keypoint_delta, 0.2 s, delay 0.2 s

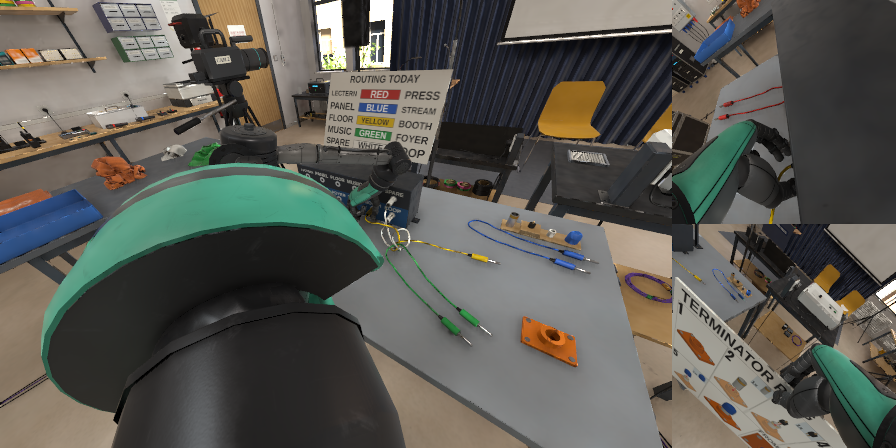R 624 109 -199, -6 100 -2, 41 4 91, 0, tips 16 40 124, 21 53 126, 5 51 123, -13 47 122, -27 49 108. L 56 434 564, 12 99 1, 95 -11 -30, 31, tips 15 -24 124, 24 -69 126, 6 -70 125, -10 -40 66, -22 -39 59. Base. Head 69 37. Camera 481, -5 63 77, 100 9 0

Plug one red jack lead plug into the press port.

R500499500499500500499500500t501532483i498477489m500492495r501496498l500500500 L467469510498500482498500505t500500500i500499500m500500500r500500500l500500500 B500500500 E500500
